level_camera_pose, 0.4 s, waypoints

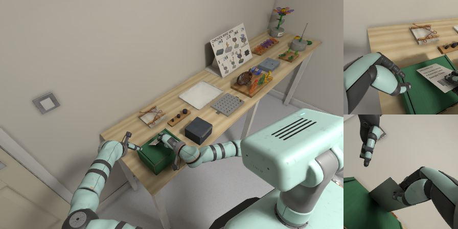R -117 750 573, -54 65 54, -49 -76 42, 0, tips 13 36 104, 16 44 105, 3 44 104. L -213 748 531, 70 68 22, 62 -42 -66, 6, tips 13 -26 104, 13 -52 105, 5 -37 63. Base. Camera 1698, -5 71 70, 100 8 0
R471687393446565554451424542000t500500500i500500500m500500500 L447687383570568522562458434006t500500500i500500500m500500500 B500500500

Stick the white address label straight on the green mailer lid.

R473694391446565554451424543000t501509496i500492497m500496498 L457690393570568522562458434006
